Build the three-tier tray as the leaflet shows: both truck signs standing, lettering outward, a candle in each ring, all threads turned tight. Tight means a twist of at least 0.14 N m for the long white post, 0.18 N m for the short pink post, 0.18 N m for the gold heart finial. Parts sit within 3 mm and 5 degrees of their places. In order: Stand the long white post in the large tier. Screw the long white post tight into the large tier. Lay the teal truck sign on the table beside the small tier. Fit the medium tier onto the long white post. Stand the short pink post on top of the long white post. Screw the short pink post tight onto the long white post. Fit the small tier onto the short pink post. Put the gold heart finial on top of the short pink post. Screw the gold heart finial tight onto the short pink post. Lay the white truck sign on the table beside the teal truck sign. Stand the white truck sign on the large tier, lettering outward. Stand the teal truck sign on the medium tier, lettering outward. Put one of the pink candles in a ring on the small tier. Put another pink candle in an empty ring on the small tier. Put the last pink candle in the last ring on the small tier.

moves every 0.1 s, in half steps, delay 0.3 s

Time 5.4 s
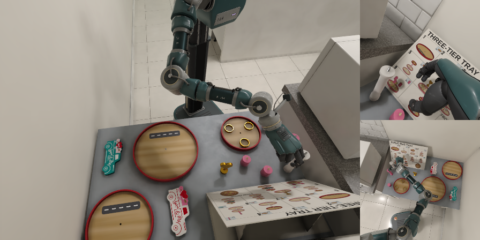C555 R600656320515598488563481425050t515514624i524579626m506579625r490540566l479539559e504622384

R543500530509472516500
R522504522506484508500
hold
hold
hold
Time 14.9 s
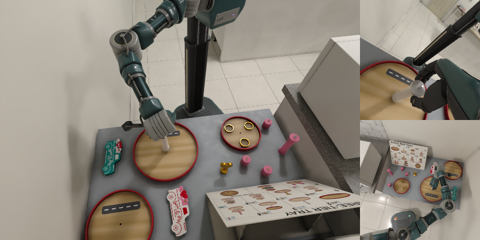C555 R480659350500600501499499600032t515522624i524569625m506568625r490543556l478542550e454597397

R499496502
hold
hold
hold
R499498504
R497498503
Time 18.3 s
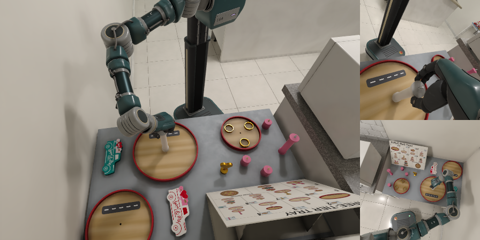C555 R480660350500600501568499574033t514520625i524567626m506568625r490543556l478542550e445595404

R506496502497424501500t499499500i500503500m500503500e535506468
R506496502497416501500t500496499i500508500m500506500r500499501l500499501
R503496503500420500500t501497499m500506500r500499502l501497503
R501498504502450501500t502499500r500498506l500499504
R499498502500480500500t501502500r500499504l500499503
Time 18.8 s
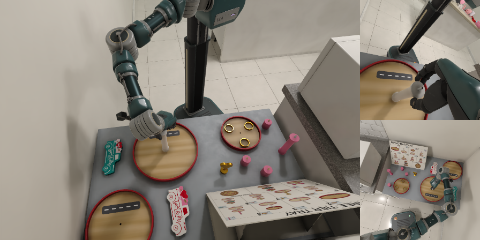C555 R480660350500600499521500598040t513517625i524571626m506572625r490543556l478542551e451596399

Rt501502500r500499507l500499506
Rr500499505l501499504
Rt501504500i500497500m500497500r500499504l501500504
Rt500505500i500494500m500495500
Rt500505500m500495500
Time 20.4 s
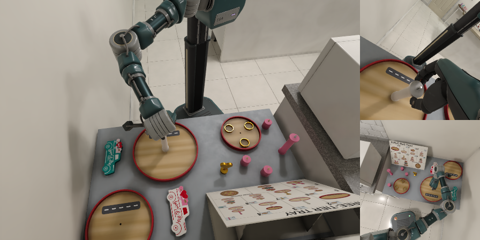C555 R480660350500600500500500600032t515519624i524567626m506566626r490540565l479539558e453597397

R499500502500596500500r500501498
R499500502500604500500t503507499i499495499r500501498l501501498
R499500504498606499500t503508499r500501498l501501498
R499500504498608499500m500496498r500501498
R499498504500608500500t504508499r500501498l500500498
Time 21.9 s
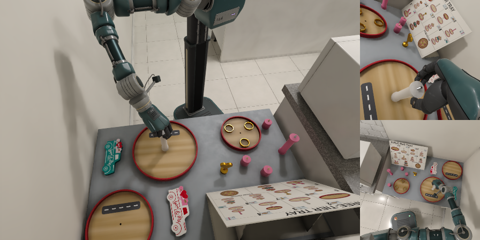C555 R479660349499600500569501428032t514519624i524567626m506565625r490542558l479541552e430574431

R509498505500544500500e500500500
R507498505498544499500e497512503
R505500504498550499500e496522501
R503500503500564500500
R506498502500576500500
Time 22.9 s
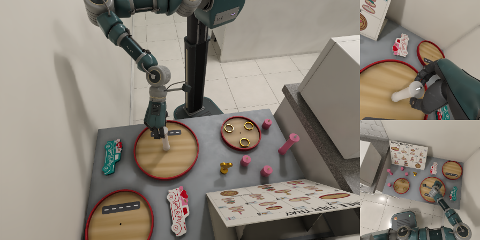C555 R479660350501600501464501407032t515519624i524566626m506565625r490543558l478541552e431579425

R502498501499604502500
R502498501499572502500m500499500
R502498501499532502500
hold
hold
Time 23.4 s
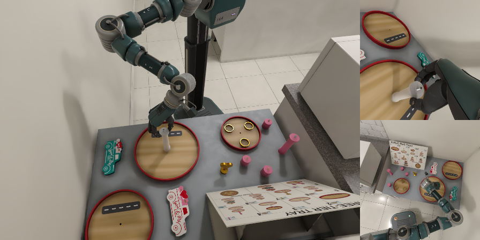C555 R480660350500600500406500466032t515518624i524566626m506564625r490543558l478541552e441594410

R500498500502496501500t502508499i500496499
R500498500502494501500t501503500i500498500m500499500
R499498502500494500500t500499500i500501500m500501500
Rt500499500
Rt500499500i500502500m500503500
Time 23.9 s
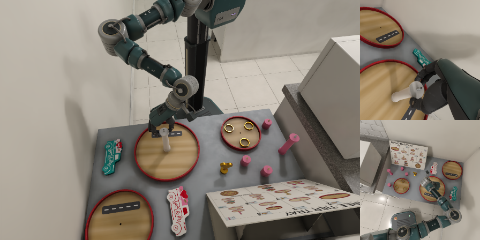C555 R480660350500600501405500468033t515518624i524566626m506565625r490543558l478541552e441594409

R501498503t500498500i500503500m500503500
Rt500496500i500505500m500506500
Rt500496500i500509500m500509500r500498503l500499502
R501498503500498500500t500499500r500499503l501497503
R501498503500494500500t500502500i500504500l500499505
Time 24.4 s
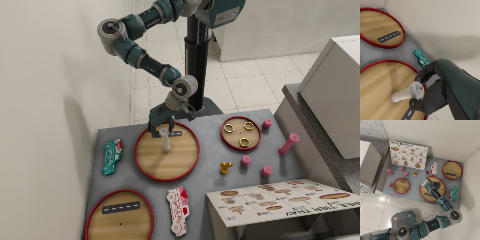C555 R480660350500600500406500466040t515515625i524570626m507569625r490543558l478541552e441594409

R503498503499480502500t500504500r501498504
R505498504499462502500t500504500i500500499
R508498503500438500500r500499503l501500502
R508498503500414500500r500500502
R506498502498400499500l500500502
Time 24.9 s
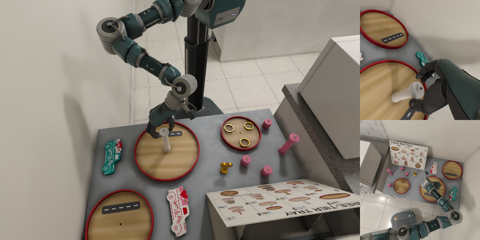C555 R480660350500600500412500453046t515516625i524576626m507576625r490540563l478539557e439592411

R505498504498394499500r500501502l500500501e463442570
R503498503500396500500
R503498503501400498500
R501498503501412498500
R501498503499430497500
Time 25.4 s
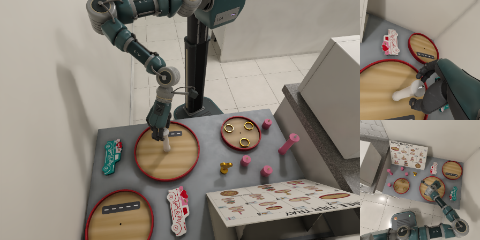C555 R481660350499600501477500403045t515517625i524577625m507576625r490540566l479539559e431579426

R502498501498446499500
R502498501498452499500
R502498501498452499500
R501498503498454499500
R501498503500454500500
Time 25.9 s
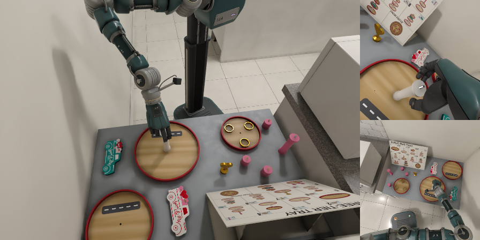C555 R481660350499600501537501407045t515517625i524577625m507576625r490540566l479539559e430572430

R501498503500454500500e494530500
R503500503500454500500
R505500504500446500500e496544494
R505500504500432500500
R504496501498418499500
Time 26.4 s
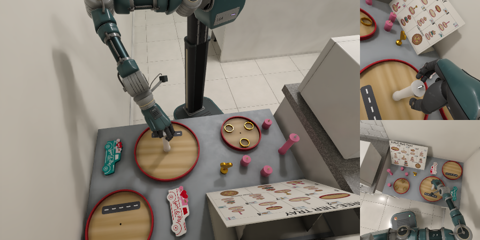C555 R481660350500600500574500433045t515517625i524577625m507576625r490540566l479539559e430575430

R503498503500408500500
R503500503500400500500
R503500503499394502500
R501500503499394502500
R501498504499394502500
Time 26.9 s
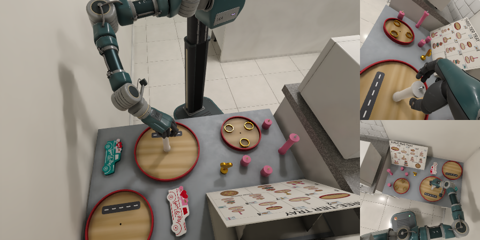C555 R482660350500600500600500495045t515517625i524577625m507576625r490540566l479539559e433585420

R499498504499394502500
R499500504501394503500e561524434
R499500504501394503500
R499498502499394504500
R499500504499398504500
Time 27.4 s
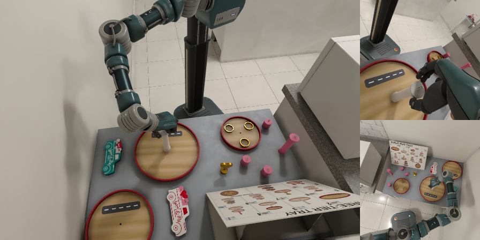C555 R482660350501600500562499578045t515517625i524577625m507576625r490540566l479539559e446594403

R499500504499432502500
R499500504499472502500
hold
hold
Rt500503500i500498500m500498500
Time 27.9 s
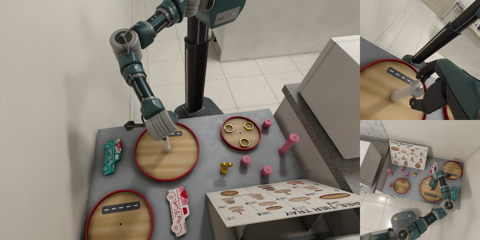C555 R482660350501600500499500600045t515517625i524577625m507576625r490540566l479539559e454596397

Rt500505500i500496500m500495500
Rt500505500i500496500
Rt500501500i500496500m500495500
Rt500499499i500496500m500495500
Ri500496500m500495500
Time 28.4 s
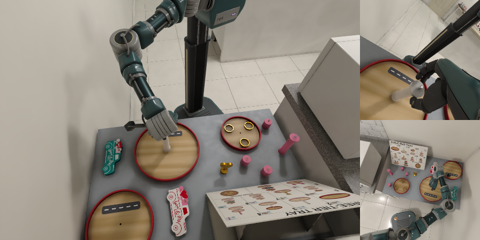C555 R482660350500600500499500600038t515520625i524573625m506572625r490540566l479539559e454596397

Ri500496500m500495500
Ri500496500m499500500
Ri500501500m500499499
Rt500505500i499500500m500497499r500500499
R501498503500502500500i499499500r500500497l500500497
R501498503500522500500t500505500
R501498503500548500500t500505500i500497500m500496499r500500497
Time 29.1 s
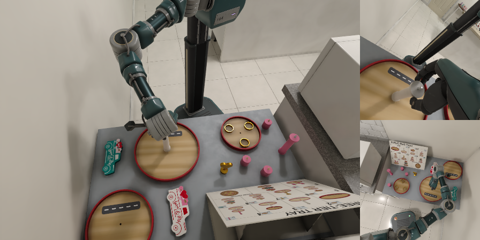C555 R482660350500600500499500600035t515519624i524569625m506567625r490540566l479539559e454596397

R499500504500576500500i500497499m500496499r500500497l501501498
R499500504500596500500t502506499i500496499m500495499l501501498
R499500504500604500500t502507499r500500497
R501498504500606500500t503508499r500501498l500501498
R499498504498606499500r500501498
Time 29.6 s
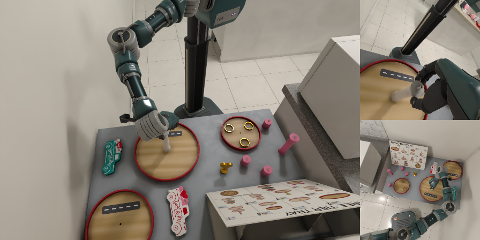C555 R482660350500600500546500589033t513520624i524568625m506566625r490540561l479540555e449596401

R499498504498608499500r499501498l500501498
R498498506500608500500
R498500506501608498500e454460571
R500500506498606499500
R501500504498604499500e469466563
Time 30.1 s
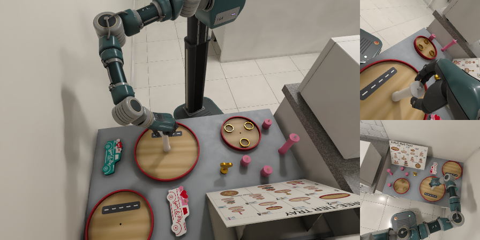C555 R482660349499600501600501504032t514520624i524568625m506566626r490541558l478541553e436587416

R502500507500588500500
R502500505499570497500t504508499r500501499
R502500505500560500500
R504500506500556500500
R504500506500552500500
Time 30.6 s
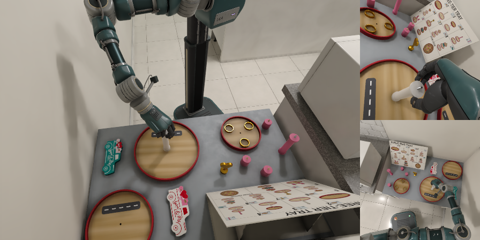C555 R481660349500600500577500436032t514520624i524568625m507566626r490542558l478541553e429578430

R506498506500548500500e505474498
R506498506500546500500
R506500506500548500500
R505500504500558500500
R505500504499570502500
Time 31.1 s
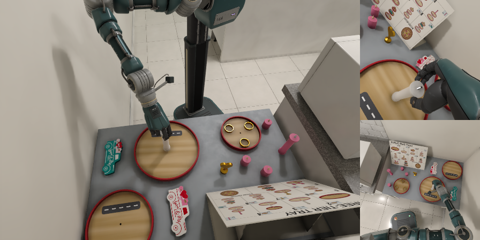C555 R481660350500600501541501409032t515520624i524568625m506566626r490542558l478541552e430572431

R504498501497582501500
R504498501497592501500
R504498501500602500500
R504498501500606500500
R504498499499608502500i500498500m499494498
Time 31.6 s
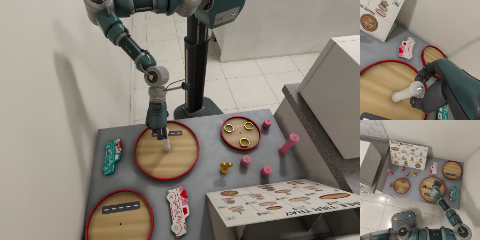C555 R480660350500600500468500405032t515520624i524567625m507567626r490542557l478541552e431578427

R504498501501608503500
R504498501502598501500
R504498501499560502500
R504498501499522502500
hold
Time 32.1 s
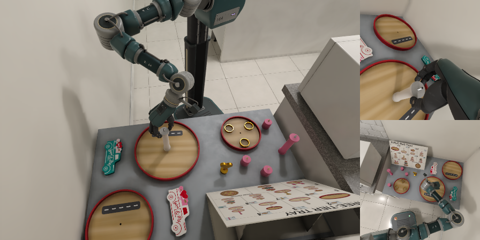C555 R481660350501600500408501461032t515520624i524567625m506567626r490542557l478541552e440593410

hold
R502498501500496500500t501506499m500496498
R502498501500490500500t500502500i500499500m500499500
R502498501500472500500t500499500i500501500m500501500
R502498501500452500500t500498500i500502500m500501500
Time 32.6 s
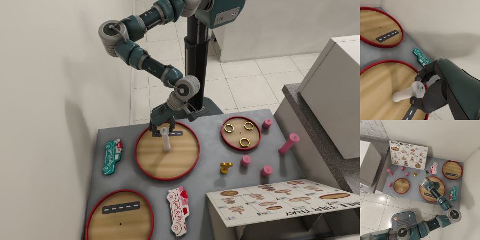C555 R481660350500600500405500469032t516520624i524567626m505567626r490542557l478541552e442595408

R501498503500426500500t500498500i500503500m500502500
R501498503499406502500t500497500i500503500m500502500
R502498505497396501500t500495500i500507500m500507500r500499502l500499501e457440570
R502498505498394499500t500497500m500507499r500498503l500498504
R503498503500394500500t499500500m501505499r500497504l500499503
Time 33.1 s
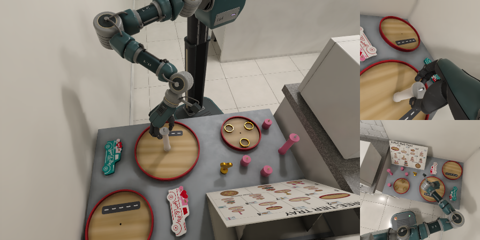C555 R481661349500600501432500427038t516517625i524570626m505570626r490542557l478541552e436587417

R501498503500398500500t500503500r500498503l500500503
R501498503499416497500r500500502l500500503
R501496503499436497500t500502500r500500502l500500502
R501498503498448499500r500500502l500500502
R501498503500450500500r500500502l501500501
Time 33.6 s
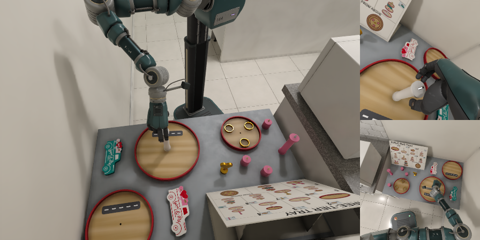C555 R481661350500600501513501401045t515517625i524576626m506576625r490539562l478540557e430574430

R500500500500450500500r500500502
R500500500498452499500e499510497
R501500503498454499500r500501501l500499501e492532504
R503498503500452500500r500501501
R505498504499448502500e495546496
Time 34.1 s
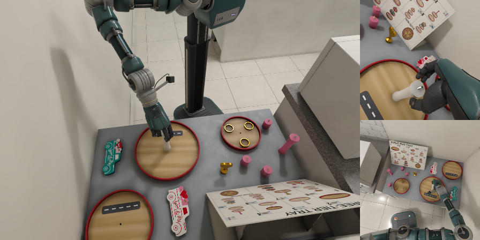C555 R481660349500600500555500417044t515517625i524576626m506576625r490539565l479540559e430571430

R505500504499434502500
R505498504500420500500
R503498503500408500500
R503498503500400500500
R503500503500394500500
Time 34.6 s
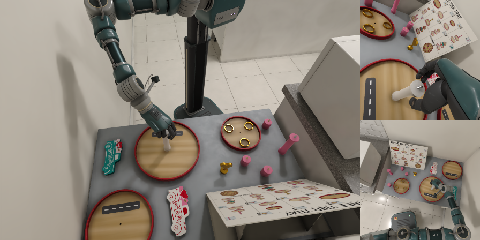C555 R481661350499600500590501457044t515517625i524576626m506576625r490540566l478539560e430581427

R501498503500394500500
R501498504499394502500
R501500504499394502500
R499500504501392503500
R499500504501392503500e559522440
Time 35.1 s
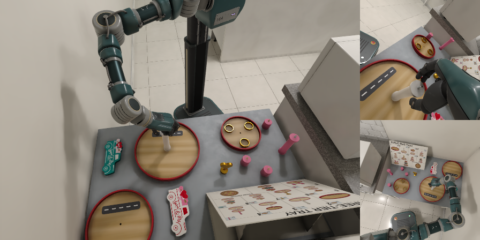C555 R482660350501600500589500546044t515517625i524576626m506576625r490540566l478539560e440591410

R499500504499394502500
R499498504499394504500
R499500504499424504500
R499500502499464502500
hold
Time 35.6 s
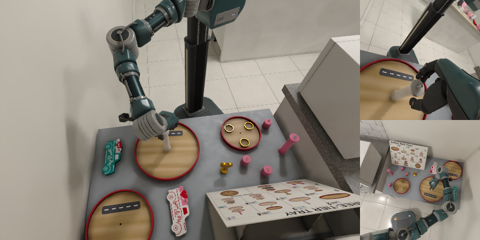C555 R482660350501600500514500599044t515517625i524576626m506576625r490540566l478539560e452595398

hold
R502500507
R504500508499500502500
R502498507
hold
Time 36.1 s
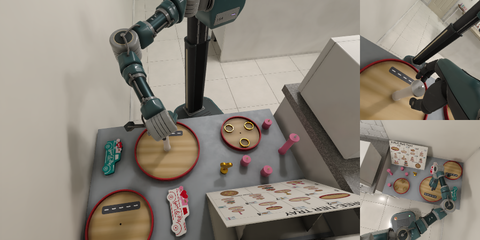C555 R482660350501600500499500600044t515517625i524576626m506576625r490540566l478539560e454596397

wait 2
Rt500505500i500494500m500495500
hold
Rt500505500i500494500m500495500
Rt500499500i500494500m500495500
Ri500494500m500495500
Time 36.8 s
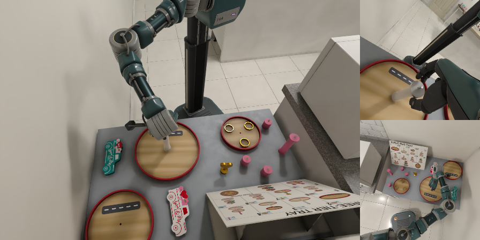C555 R482660351500600500499500600040t515519625i524573626m506574625r490540566l478539560e453596397

Ri500499500m500495500
Rm500495500
Rt500504499i499496499m500499499
Rt500509499i499494499m500498499r500500498l501500499
Rt500507499r500500497l501500497
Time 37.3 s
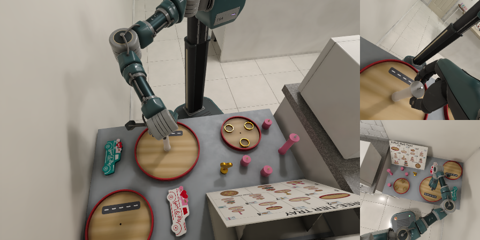C555 R482660351500600500499500600033t515519624i524567626m506567625r490540566l478539560e453596397

R501498503500514500500
R503498503500538500500r500500497l500500497
R503500503498566499500l500501498e483494513
R502500505498588499500t501506499m500497499r500501498
R501498504500602500500
R501498503501606498500r500501498l500501498
R501498503498606499500t502508499
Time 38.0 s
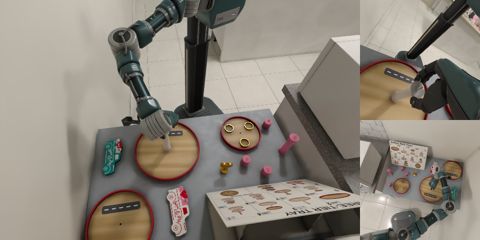C555 R482660351500600500531500595033t515520624i524567626m506567625r490540562l479540556e449594400

R501498504498606499500t502509499r500501498
R501498504498606499500r500501498l500500499
R499498504501606498500t503509499e452464570
R499498504501604498500m500497499
R501500504498604499500
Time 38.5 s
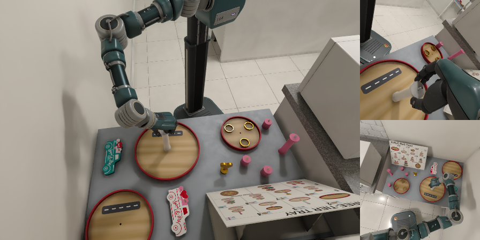C555 R482660351499600500595501530032t513519624i524566626m506567625r490542559l478541553e436588416

R500500506497594501500e478466552
R500498506498576499500
R501500504500562500500t504507499i499494498m499495498l500501499
R501500504500556500500
R502500505500552500500
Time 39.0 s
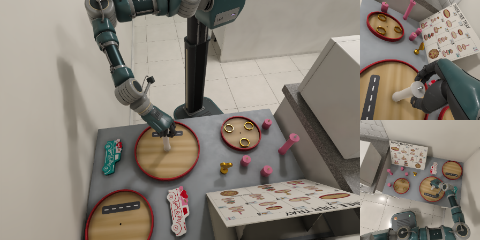C555 R482660350500600500583500445032t514521624i524567626m507568625r490542558l478541553e429579430

R502500507499550502500
R502498507499550502500
R502498505499548502500
R502500505500552500500
R503500503500566500500
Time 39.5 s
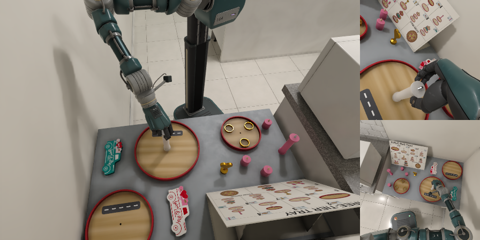C555 R481661350500600501548501412032t515521624i524567626m506568625r490542558l478542552e429573432

R503498503499578502500
R503498503499588502500
R501498503499598502500
R501498503499604502500
R502498501499606502500
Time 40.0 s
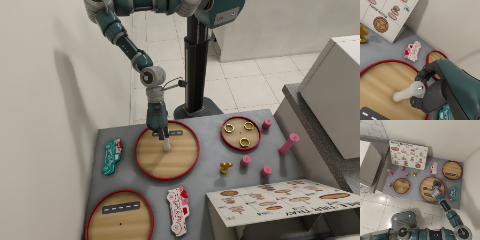C555 R481661350501600501492501400032t515520624i524567625m506568625r490542558l478542552e430578428

R502498501501608503500
R501498503501606503500
R503498503501576503500t501508499
R504498501501536503500
hold
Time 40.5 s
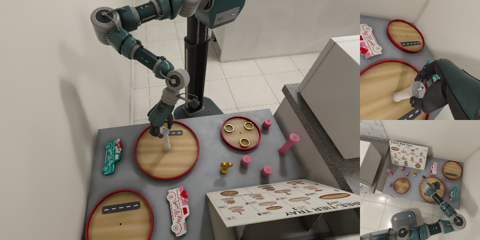C555 R481661351501600500415501447032t515520624i524567625m506567625r490542558l478542552e439592411

R503496503
R503496503499498502500t501507499i500496499
R503498503499496502500t500503500i500498500m500498500
R503498503500492500500t500499500i499500500m500500499
R503498503500478500500t500499500i500501500m500501500
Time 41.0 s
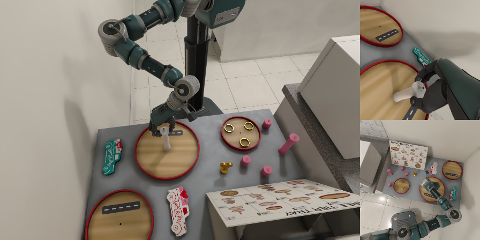C555 R481661350500600500405501470032t515520624i524566625m505568625r490542558l478542552e442594408

R501498503500460500500t500498500i500502500m500501500
R501498503499434502500t500497500i500502500m500502500
R501498503500410500500t500496500i500503500m500504500
R501498503500398500500t500497500i500507500m500506500r500500502l500499501
R501496503498394499500t500499500r500500504l501497503e459446575
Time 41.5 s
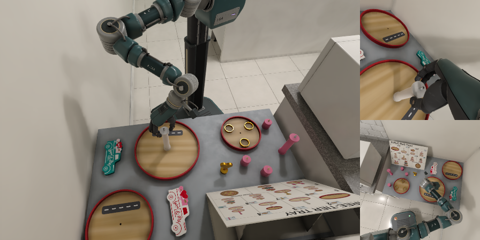C555 R481661350500600500413500451036t515519625i524569626m505570625r490542558l478542552e438590413

R503498503498394499500t500501500m501502500r500499504l500499503
R503498503498396499500
R501498504500410500500r500500502l500500502
R499498502498430499500r500500502
R500498500498444499500
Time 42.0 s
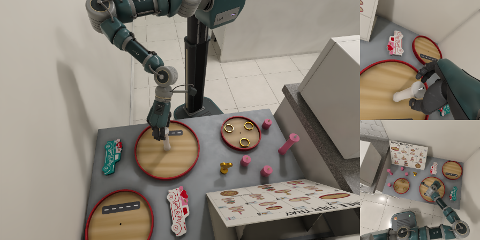C555 R482661351500600501495501400045t515517625i524576626m506576625r490541562l478540555e430578429

R501498503500450500500r500500502l501500502
R501498503500450500500
R501500503500452500500r500499502
R500500500498452499500l500500502e499516496
R503498503498452499500e493538502
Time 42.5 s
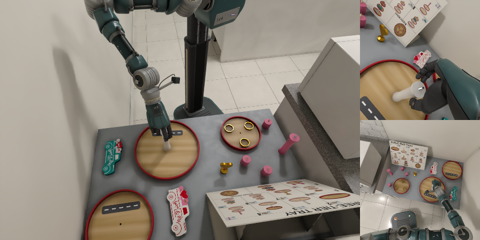C555 R482661351499600501543501410044t515517625i524576626m506576625r490541564l479539557e430572431

R503498503500450500500
R505498504500438500500e501542484
R505500504500422500500
R506498502500410500500
R503498503500402500500
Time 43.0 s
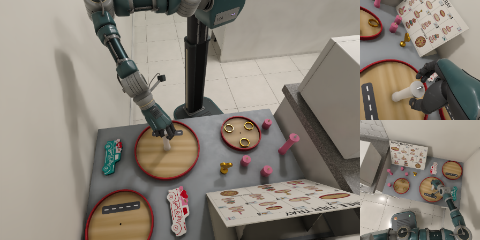C555 R481661351500600500577500436044t515517625i524576626m506576625r490540566l479539560e429579430

R501498503500396500500
R501498504500392500500
R501500504499392502500
R501500504499394502500
R501500504499394502500e557524433
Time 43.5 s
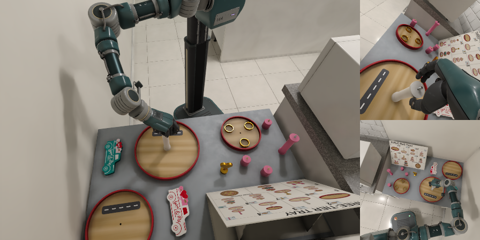C555 R482660351501600500599499515044t515517625i524576626m506576625r490540566l479539560e437588415

R501500504499394502500
R499498502499392504500
R499498504499392504500
R499498504501416503500
R499500504501458503500
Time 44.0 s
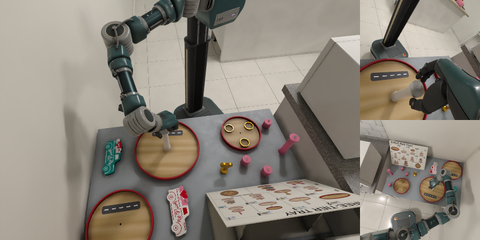C555 R482660351501600500545500589044t515517625i524576626m506576625r490540566l479539560e450594400

R499500502499488502500
R499500502
hold
Rt500506500i500494500m500495500
hold
